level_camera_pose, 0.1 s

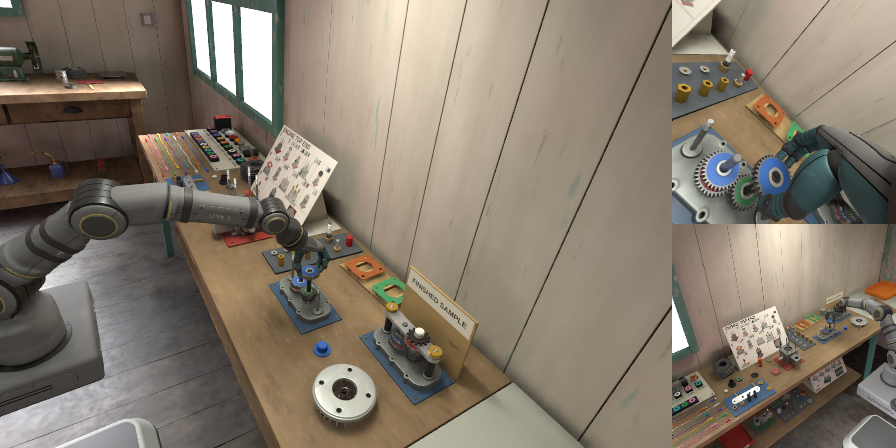R -16 599 783, 0 100 1, 86 -1 51, 42, tips 12 11 104, 20 66 105, 5 66 105. Base. Camera 726, 4 51 86, 100 -8 0
R496650446500600501586499551042t500500500i500500500m500500500 B500500500

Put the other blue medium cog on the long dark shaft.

R496655446500600501586499551027t501511499i499494500m500494499
